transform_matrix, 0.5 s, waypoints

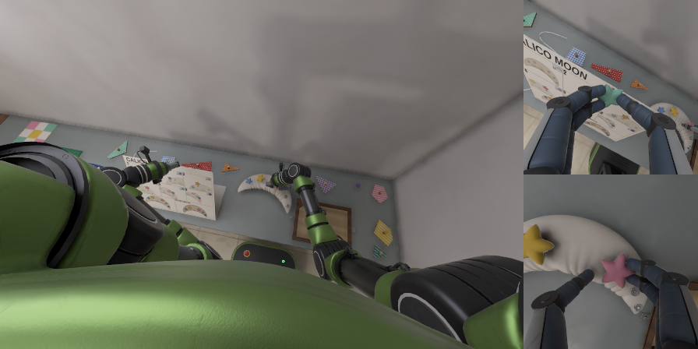R 478 -1 67, 14 0 -99, 18 -98 2, 45, tips 0 -32 145, 12 30 147, -12 29 146. L 368 436 332, 57 15 -81, 40 -91 11, 14, tips 0 16 145, 12 -15 146, -12 -14 146. Base. Head 11 64. Camera 93 13 985, 43 8 -90, 19 -98 0
right matrix: 0.974 0.183 0.137 0.478 0.184 -0.983 0.005 -0.001 0.135 0.020 -0.991 0.067; gripper: 0.045; thumb: 0.000 -0.032 0.145; index: 0.012 0.030 0.147; middle: -0.012 0.029 0.146
left matrix: 0.719 0.402 0.567 0.368 0.389 -0.909 0.151 0.436 0.576 0.112 -0.810 0.332; gripper: 0.014; thumb: 0.000 0.016 0.145; index: 0.012 -0.015 0.146; middle: -0.012 -0.014 0.146
base: 0.000 0.000 0.000
head: 0.193 1.119

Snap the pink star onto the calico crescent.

right matrix: 0.973 0.185 0.134 0.477 0.186 -0.983 0.009 0.000 0.134 0.016 -0.991 0.065; gripper: 0.050; middle: -0.012 0.042 0.147
left gripper: 0.000; thumb: 0.000 0.003 0.140; index: 0.012 -0.003 0.141; middle: -0.012 -0.004 0.142
